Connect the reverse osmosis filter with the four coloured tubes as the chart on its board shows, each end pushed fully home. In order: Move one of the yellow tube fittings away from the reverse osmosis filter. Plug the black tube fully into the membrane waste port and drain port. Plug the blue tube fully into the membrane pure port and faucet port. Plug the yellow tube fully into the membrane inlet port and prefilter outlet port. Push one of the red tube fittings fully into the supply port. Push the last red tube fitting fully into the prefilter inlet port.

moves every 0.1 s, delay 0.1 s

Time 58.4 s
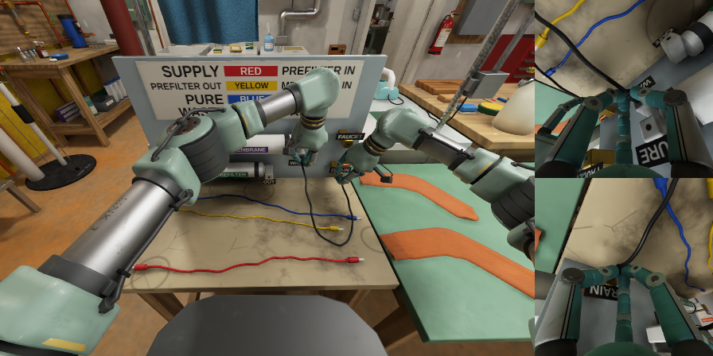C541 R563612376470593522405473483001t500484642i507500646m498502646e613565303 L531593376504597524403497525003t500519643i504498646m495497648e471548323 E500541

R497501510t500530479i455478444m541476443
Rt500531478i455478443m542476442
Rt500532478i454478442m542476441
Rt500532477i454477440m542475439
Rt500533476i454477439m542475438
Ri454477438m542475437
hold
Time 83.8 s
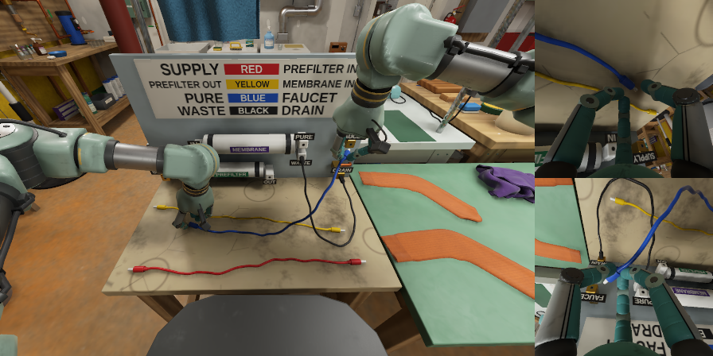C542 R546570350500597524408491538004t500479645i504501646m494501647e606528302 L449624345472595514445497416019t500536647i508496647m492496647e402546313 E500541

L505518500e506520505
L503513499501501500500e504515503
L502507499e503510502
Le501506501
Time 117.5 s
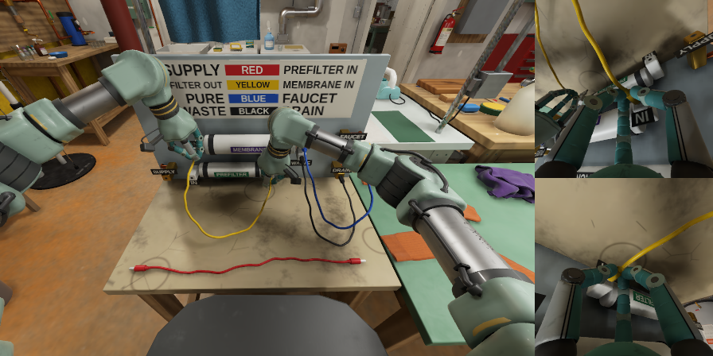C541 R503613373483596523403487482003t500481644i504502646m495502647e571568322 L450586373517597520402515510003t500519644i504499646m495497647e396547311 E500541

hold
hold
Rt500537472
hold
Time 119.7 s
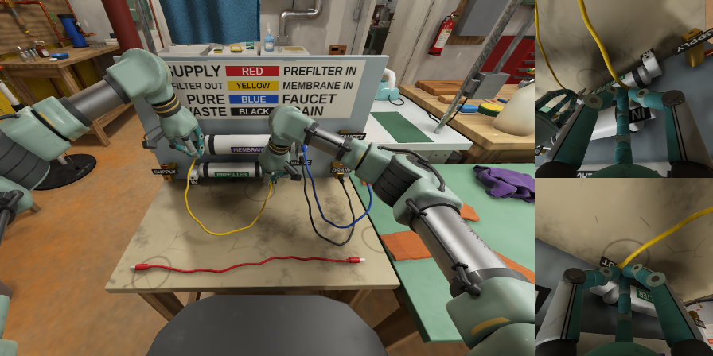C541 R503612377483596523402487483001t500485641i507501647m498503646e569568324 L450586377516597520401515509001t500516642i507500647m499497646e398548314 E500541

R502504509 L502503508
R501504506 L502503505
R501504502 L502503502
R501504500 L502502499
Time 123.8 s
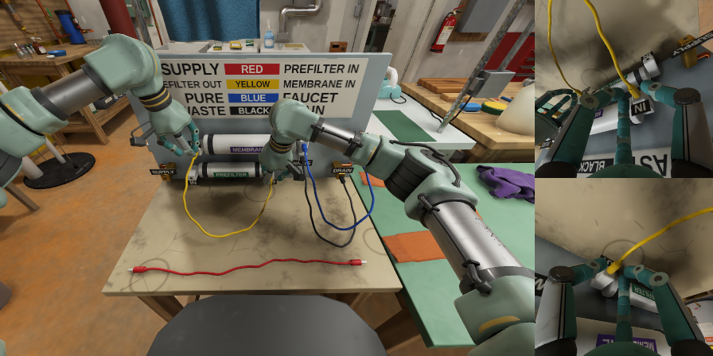C542 R504604367483595524403487482019t500465647i507504647m493504647e575562320 L448578365515597521401514503019t500536646i507496647m493495647e392540305 E500541

R503475446 L491488445499478503500
R507479444500499499500 L490495446499477503500
R513480446e523479493 L490499449498477503500
R526480454500499499500e529482490 L488504453498477503500
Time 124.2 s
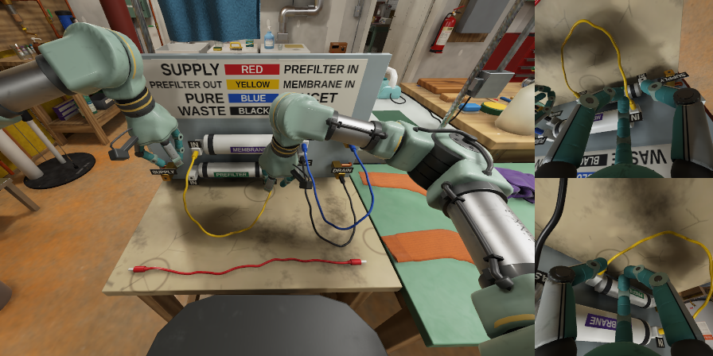C542 R506596349484595525402488481019t500465647i507504647m493504647e583553319 L444575348505597524403511478019t500536646i507496647m493495647e384533297 E500541

R539479464 L487509457498477503500
R550479475 L486514461498477503500
R555480483500500500500 L485517464498477503500
R557481488 L484520466498477503500
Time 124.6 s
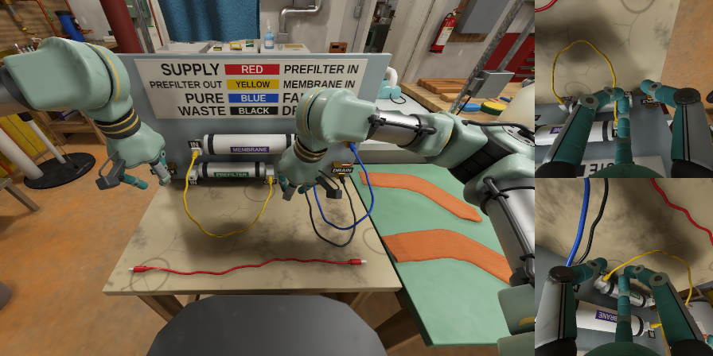C542 R520590339484595525402489481019t500465647i507504647m493504647e597547313 L439579335496597522412507453019t500536646i507496647m493495647e379529290 E500541

R558482491500499499500 L483522467499477503500
R558482493 L482524468499476503500
R558482493e543500467 L481524469499476503500
R558483494501500499500 L481525469498477503500
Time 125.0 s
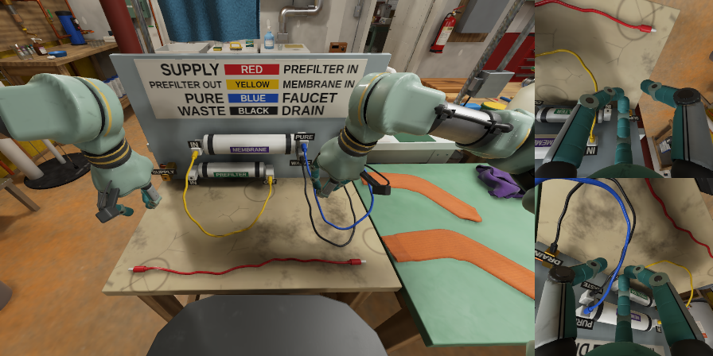C542 R539584336484595525403489480019t500465647i507504647m493504647e613545302 L432587324487597519428504431019t500536646i507496647m493495647e375529286 E500541

R558483494501500499500 L482526470498477503500
R558483494 L483528472499477503500
R555483494 L483530474499477503500
R552484495500500499500 L485533479499478503500
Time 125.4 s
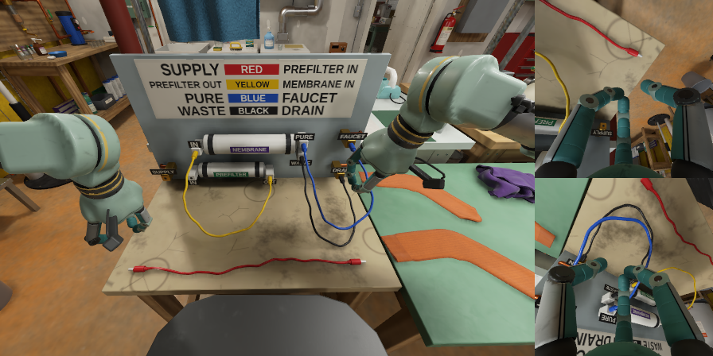C542 R558578335485595526403490480019t500465647i507504647m493504647e626545288 L426597315480597513449501414019t500536646i507496647m493495647e372531283 E500541

R547486495 L487535485499480503500
R541487496501500499500 L491537493499483503500
R535489496 L494538499499485502500
R529490497 L497535502499488502500
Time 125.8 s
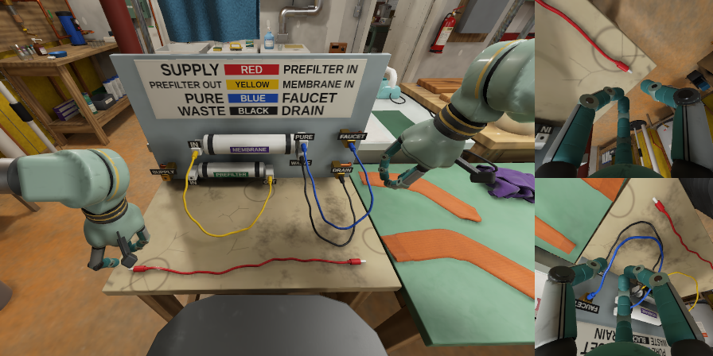C542 R573574333485595527402491480019t500465647i507504647m493504647e633545278 L422609312474596507468498405019t500536646i507496647m493495647e372537285 E500541

R524492497 L498530503500490501500
R519494497 L498522502500493501500
R514495498 L498516501500495500500
R508496498500499499500 L499508500500497500500e502510504
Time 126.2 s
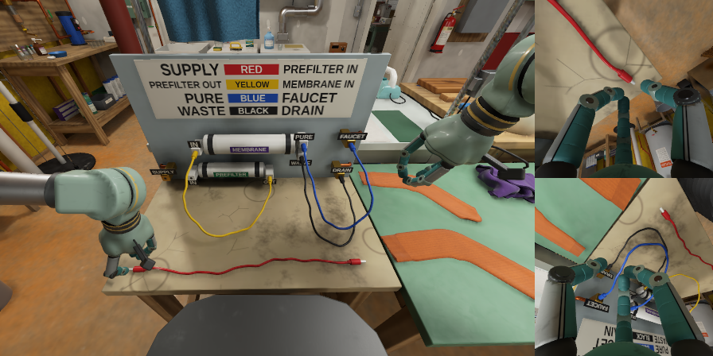C542 R580573332486595527402491480019t500465647i507504647m493504647e635545273 L421618313472596503478497402019t500536646i507496647m493495647e374541288 E500541

hold
hold
R499499499500500500500
hold
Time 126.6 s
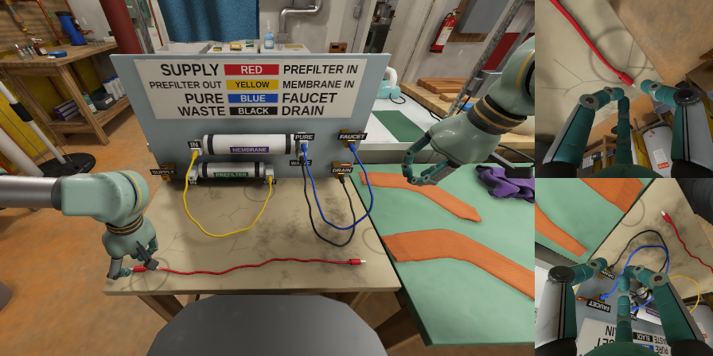C542 R581572332486595527403492479019t500465647i507504647m493504647e636545273 L421620313472596503479497402019t500536646i507496647m493495647e374543289 E500541

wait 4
R499499499 L499500499
L498500499
hold
hold
hold
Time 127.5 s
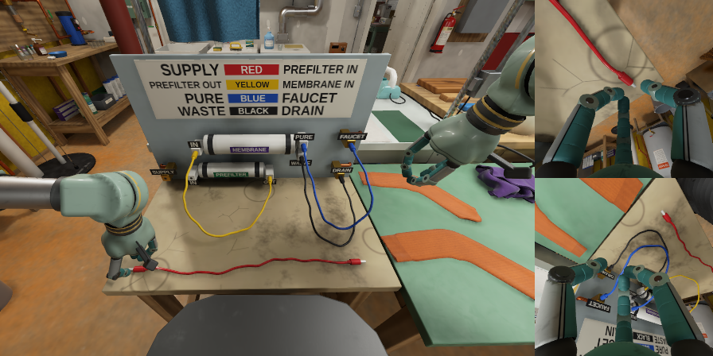C542 R581572332486595527403492479019t500465647i507504647m493504647e636545273 L421620313472596503479497402019t500536646i507496647m493495647e373543288 E500541

hold
L502507500
L504515501
R499499499 L505521501
L505522501
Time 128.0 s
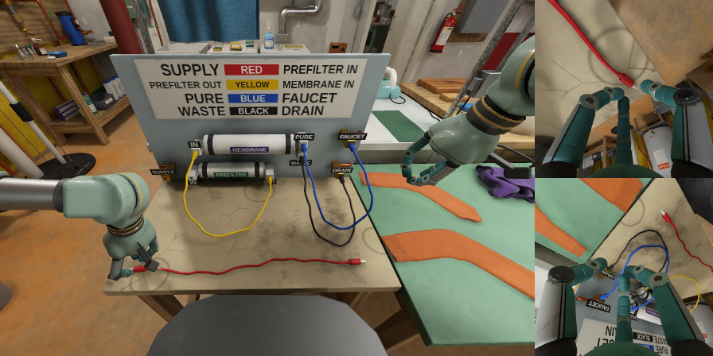C542 R581572332486595527403492479019t500465647i507504647m493504647e636545273 L421623313472596503479497402019t500536646i507496647m493495647e374546290 E500541

L504518501
L504514501
hold
hold
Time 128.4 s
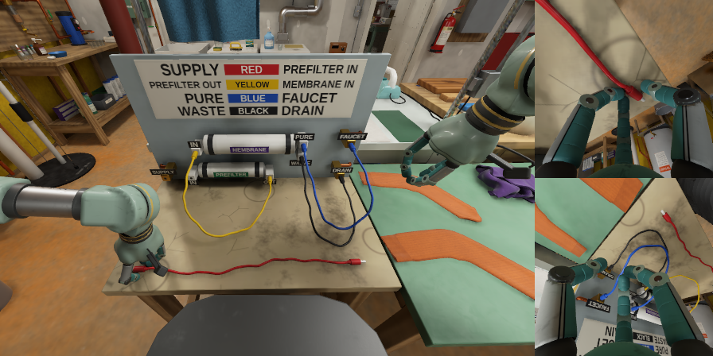C542 R580572332486595527403492479019t500465647i507504647m493504647e635545273 L423629314472596503479497402018t500536646i505497645m492496647e376549293 E500541

Li504497503
Lt500500501i506495505
Lt500499501i508493506
Li510492507
Lt500495500i499500501m505502499
Lt500494500
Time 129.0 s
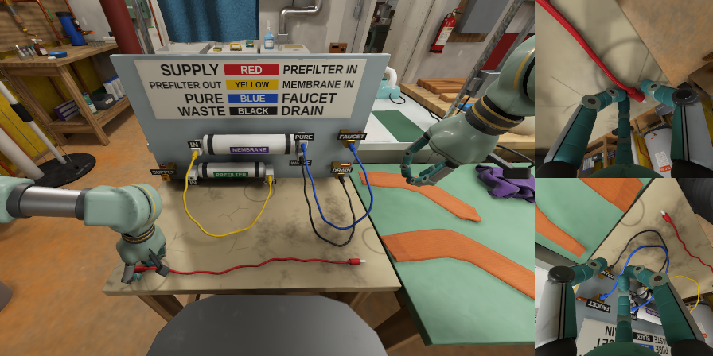C542 R580572333486595527403491479019t500465647i507504647m493504647e635545273 L423629314472596503479497402017t500534647i504498646m491496648e376549293 E500541

Lt500494500
Lt500494500
R499498499 Lt500493499
Lt500493499
Lt500493499
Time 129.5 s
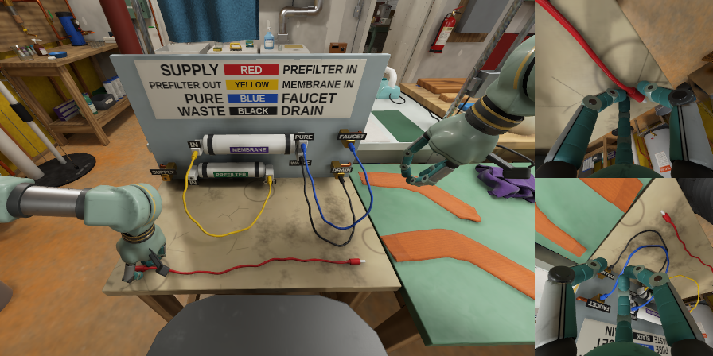C542 R580572333486595527403491479019t500465647i507504647m493504647e635545273 L423629314472596503479497402012t500529647i504498646m492496648e376549293 E500541

Lt500494500
L498499498t500499500i501499501m504501498
L498492498t500492497i491505495m514507492
L498482498t500485493i481511486m523512484
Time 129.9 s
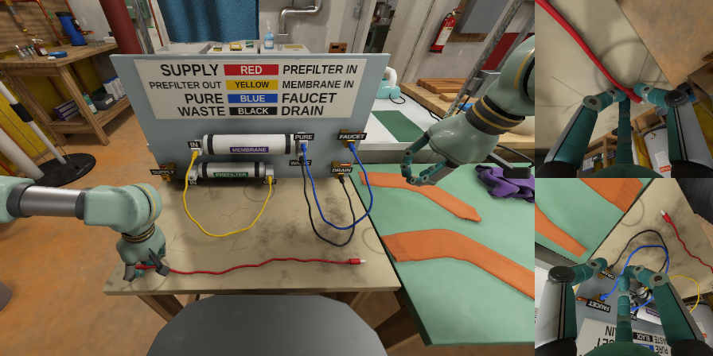C542 R580572333486595527403492479019t500465647i507504647m493504647e635545273 L423628314472596503479497402009t500525647i505498646m492497648e376548293 E500541

L499471497t500482491i478512482m526514480
L500468496t500486494i481509487m522511485
L500473497i481509487
L500482498
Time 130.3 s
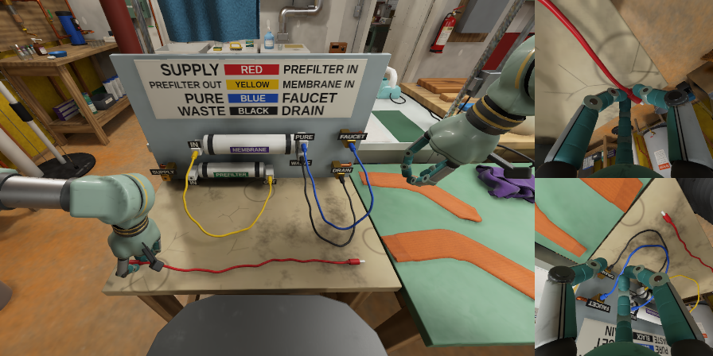C542 R581572332486595527403492479019t500465647i507504647m493504647e635545273 L423619313472596503479497402006t500523646i504499646m494498647e375542290 E500541

L500490499
hold
hold
hold
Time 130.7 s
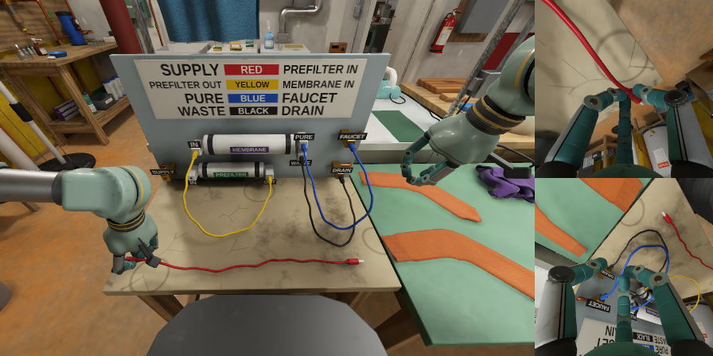C542 R581572332486595527403492479019t500465647i507504647m493504647e635545273 L423617313472596503479497402006t500523646i504499646m494498647e375540290 E500541

L499492503500506500500t500483492i477511482m526513480
L498485508501511499500t500473485i467517468m536518466
L497477514501517499500t500469482i464519462m539520460
L496474517501521498500m539520459
L496477519501523498500
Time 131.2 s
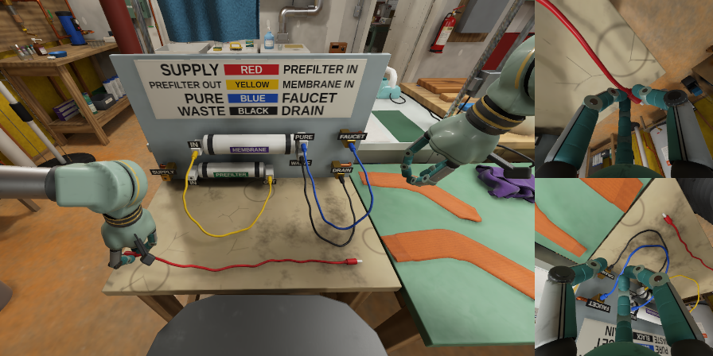C542 R581572332486595527403492479019t500465647i507504647m493504647e635545273 L423612316474596507467498406005t500521645i504499646m494498647e374539287 E500541

L496483520501524498500
L495490521501524499500
L495494521502524499500
L495497521502524498500
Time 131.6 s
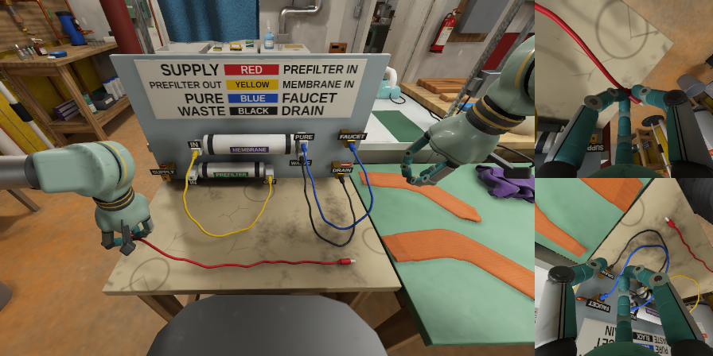C542 R581572332486595527403492479019t500465647i507504647m493504647e635545273 L422607324479597515442500418004t500521645i504499646m494498647e371541284 E500541

L495498521502524498500
L494500521501524498500
L494501521501525498500
L494502521501525498500
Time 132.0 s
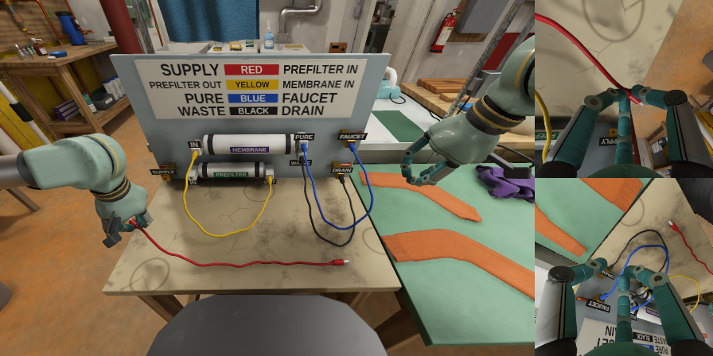C542 R581572332486595527403492479019t500465647i507504647m493504647e636545273 L420607331486597521422502437004t500521645i504499646m494498647e368545281 E500541

L495502521502525498500
L495502521502524499500
L495502521502524499500
L494502522502524498500
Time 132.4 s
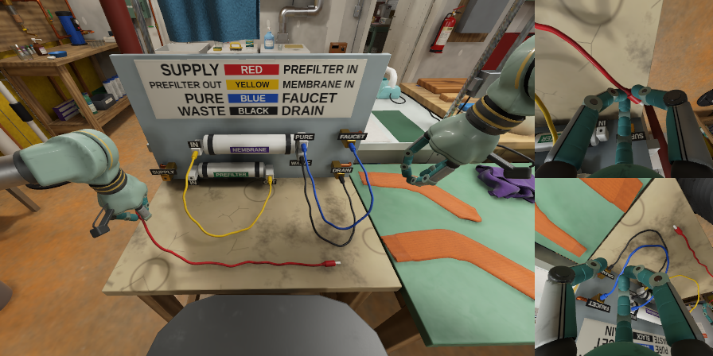C542 R581572332486595527403492479019t500465647i507504647m493504647e636545273 L419608339495597525408505462004t500521645i504499646m494498647e367549280 E500541

L494503523501524498500
L494503523501523498500
L495503523501522499500
L496503524502520499500
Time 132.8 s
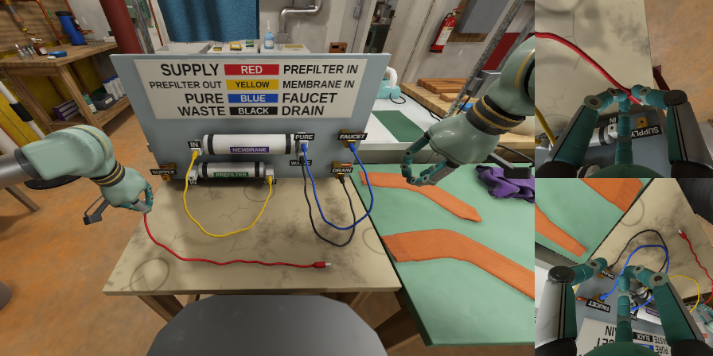C542 R581572332486595527403492479019t500465647i507504647m493504647e636545273 L417610347504597526401507488004t500521645i504499646m494498647e367552280 E500541

L497504525502518499500
L498506527501515499500
L499507528501512499500
L499507528501509499500
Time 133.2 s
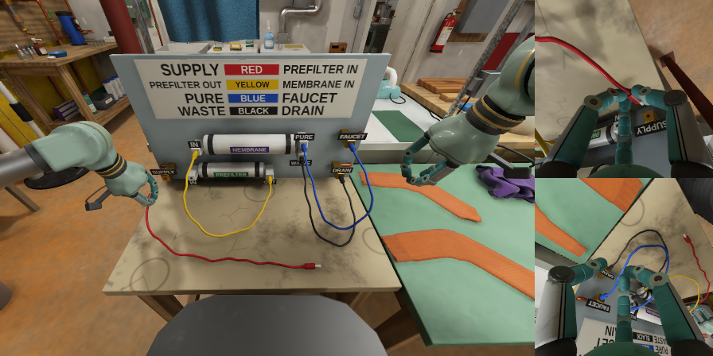C542 R581572332486595527403492479019t500465647i507504647m493504647e636545273 L417611356510596526401509508004t500521645i504499646m494498647e370555284 E500541

L499506524501506500500
L500504519501505500500
L500502513
L500501508
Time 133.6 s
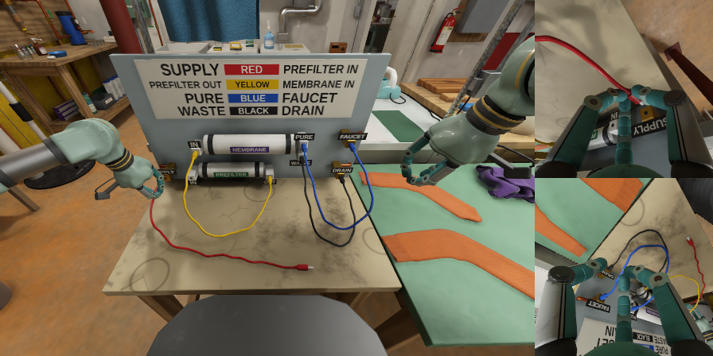C542 R581572332486595527403492479019t500465647i507504647m493504647e636545273 L417614364513596525402509516004t500521645i504499646m494498647e373557288 E500541

hold
L500499500
hold
hold
hold
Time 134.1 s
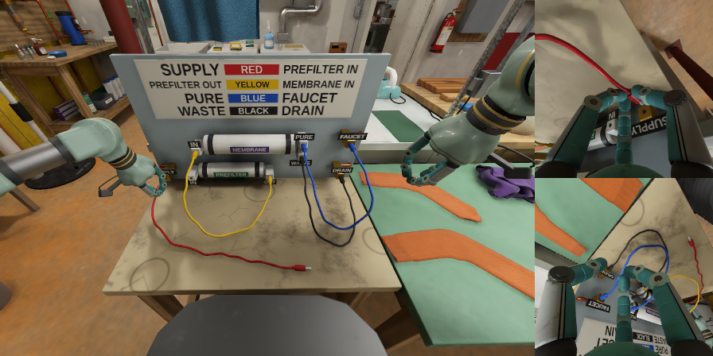C542 R581572332486595527403492479019t500465647i507504647m493504647e636545273 L417614365513596525402509517004t500521645i504499646m494498647e373557289 E500541

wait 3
L502496501500501500500
L505494503
L506493504
L505495505
L502497505
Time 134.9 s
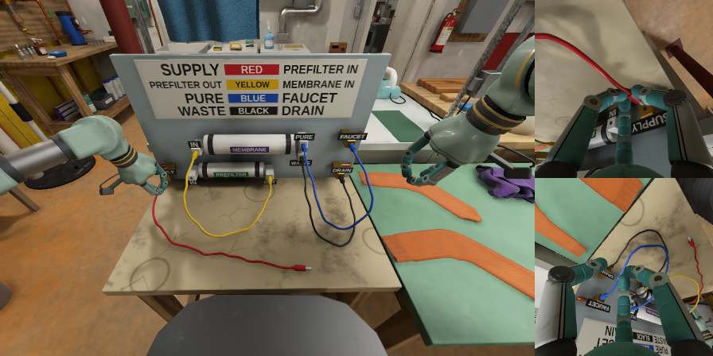C542 R581572332486595527403492479019t500465647i507504647m493504647e636545273 L418613367513596525402509518004t500521645i504499646m494498647e375556291 E500541

L500498505
L500498505
L500498505
L500499506
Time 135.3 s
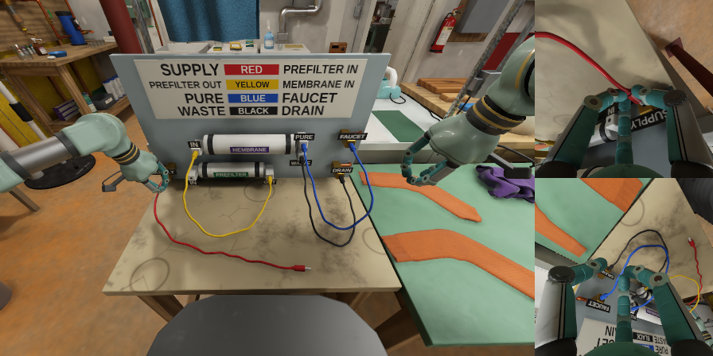C542 R581572332486595527403492479019t500465647i507504647m493504647e636545273 L418613369513596525402509518004t500521645i504499646m494498647e376556292 E500541

L500499507
L500499508
L500498508
L500498508t500467479i461521454m541523452
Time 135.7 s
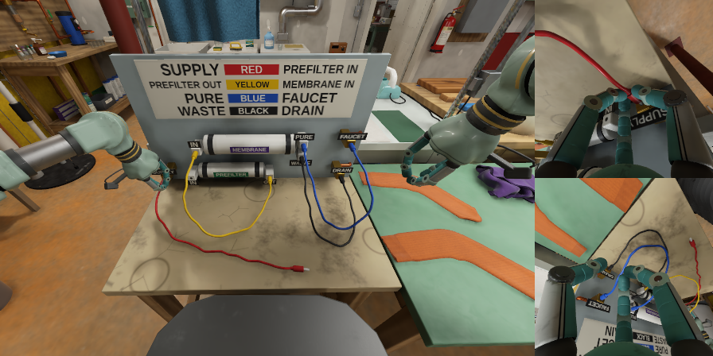C542 R581572332486595527403492479019t500465647i507504647m493504647e636545273 L418613371513596525402509518004t500521645i504499646m495498647e377557294 E500541

L500498508t500464475i458523447m543524444
L500499506t500461470i457524439m545525436
Lm545525437
Lt500462471
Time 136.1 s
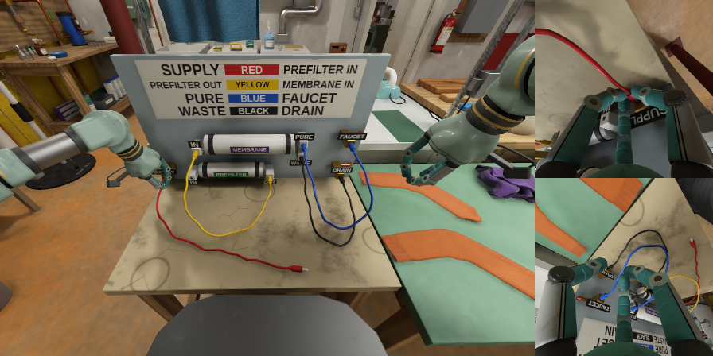C542 R581572333486595527403492479019t500465647i507504647m493504647e635545274 L418613373513596525402509518003t500520644i504499646m495498647e378557296 E500541

Lt500463472
hold
hold
hold
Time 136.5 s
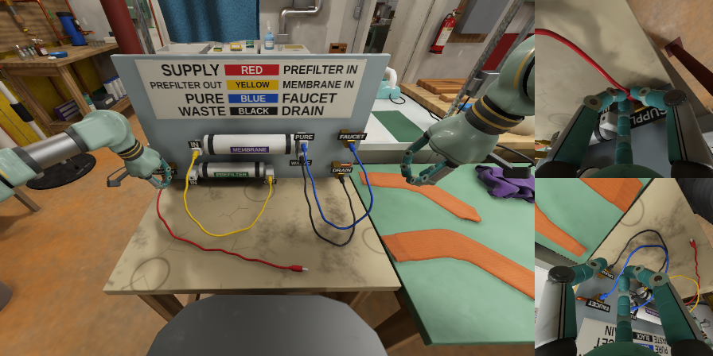C542 R581572333486595527403492479019t500465647i507504647m493504647e635545274 L418613373513596524402509517003t500519644i504499646m495497647e378557296 E500541

L500497505
L501497507
L501497510
L501497511
L501497512
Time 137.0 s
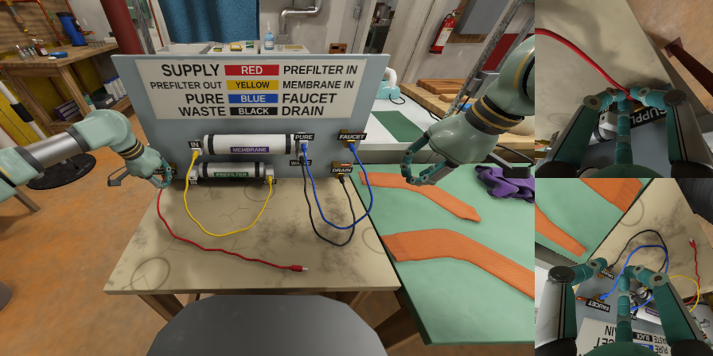C541 R581572333486595527403492479019t500465647i507504647m493504647e635545274 L418613374513596524402509517003t500519643i504498646m495497647e379557297 E500541

L501498511t500464473
L501498510
L501498510
hold
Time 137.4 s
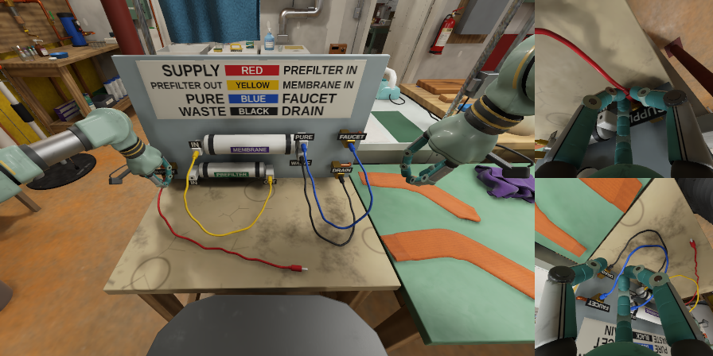C541 R581572333486595527403492479019t500465647i507504647m493504647e635546275 L418613376513596524402509517003t500518643i506498646m497497647e380557299 E500541

Lt500465474i455525439m543526438
Lt500470480i454524444m539524446
Lt500473483i456523450m537523453
Lt500476487i458521457m534522460
Lt500479490i461520463m531520466
Lt500483492i464518469m528518472
Lt500486494i467516474m524516477
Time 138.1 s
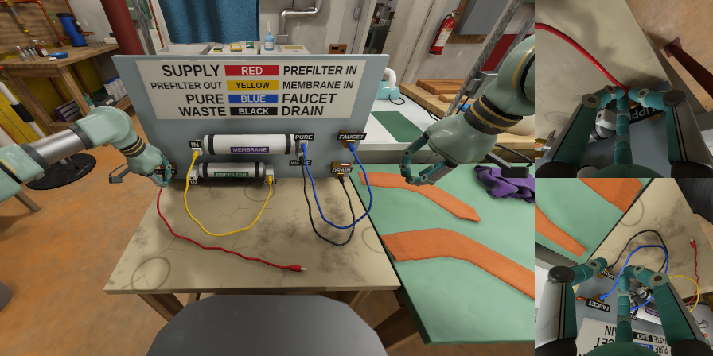C541 R581572333486595527403492479019t500465647i507504647m493504647e635546275 L418612376513596524402509516003t500516642i509498648m500497646e380557299 E500541

Lt500490496i471513479m520514482
Lt500494498i475511484m515511487
L501502505t500498500i480508488m509508492
L501502502t500502502i485505493m503505497
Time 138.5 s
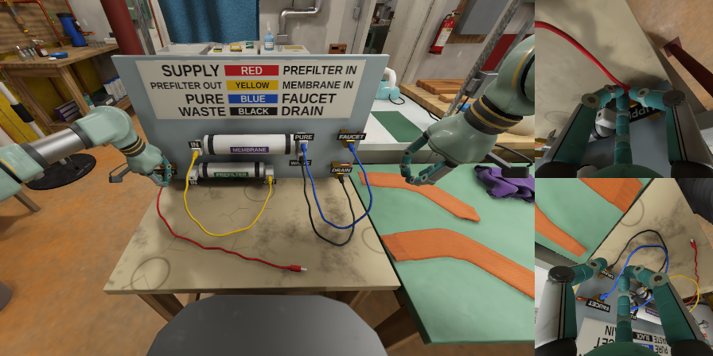C541 R581572333486595527403492479019t500465647i507504647m493504647e635546275 L418612376513596524402509517004t500517643i511498649m501498645e380557299 E500541

L501502499
L500503497
L500503496
L500503495t500501501i485504493m503503498
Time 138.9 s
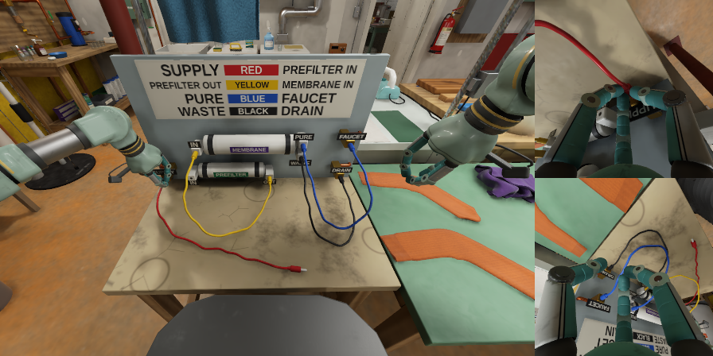C542 R581572333486595527403492479019t500465647i507504647m493504647e635545274 L418612375513596525402509517005t500519644i511498649m500499645e379556297 E500541

hold
hold
hold
hold
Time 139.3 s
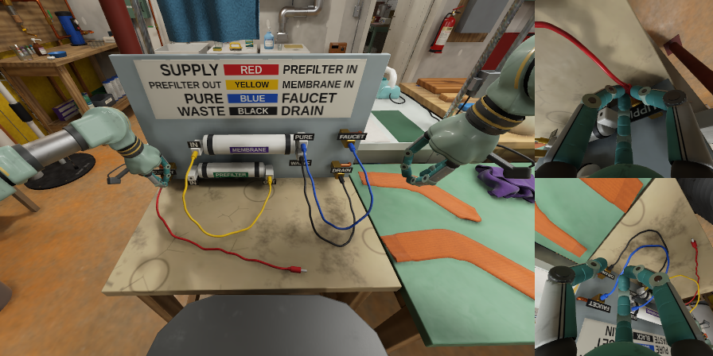C542 R581572332486595527403492479019t500465647i507504647m493504647e635545273 L418612374513596526402509518004t500519644i509498649m498500645e379556296 E500541

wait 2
Lt500518500i498498498m495496501
Lt500525498
Lt500523497
Lt500509500i499499499
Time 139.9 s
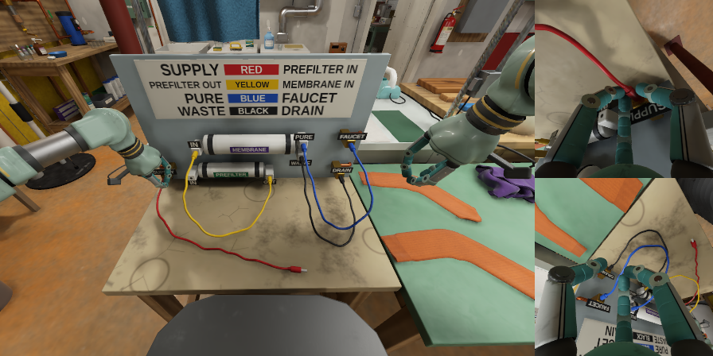C542 R581572332486595527403492479019t500465647i507504647m493504647e636545273 L418613374513596525402509518020t500538644i508497647m493497646e379557296 E500541

Lt500496502
Lt500492504
hold
hold
